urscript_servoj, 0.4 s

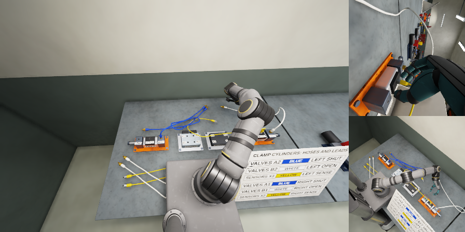R joints 42 58 28 70 104 -99 -102, 391 -324 955, -72 -4 -69, -4 -99 11, 27, tips 13 19 104, 20 59 105, 6 59 105. Torso joints 580. Base. Camera 13 154 1543, 59 -3 -81, -6 -100 0
servoj([0.7250, 1.0048, 0.4956, 1.2212, 1.8231, -1.7359, -1.7745])
rq_move(169)
set_thumb([0.013, 0.019, 0.104])
set_index([0.020, 0.059, 0.105])
set_middle([0.006, 0.059, 0.105])
set_torso([0.580])
set_base([0.000, 0.000, 0.0000])

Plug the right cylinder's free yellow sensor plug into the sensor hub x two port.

servoj([0.6431, 1.0587, 0.5326, 1.1394, 2.0434, -1.8211, -1.0741])
rq_move(168)
set_middle([0.006, 0.060, 0.105])
set_base([0.000, 0.000, -0.0003])
